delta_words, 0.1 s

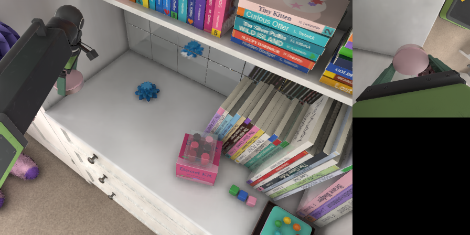R -379 631 655, -34 94 3, -8 0 -100, 101. Camera 816, 1 79 61, 100 -1 0

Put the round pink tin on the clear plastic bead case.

R right 24 near 12 cw 4 close 13
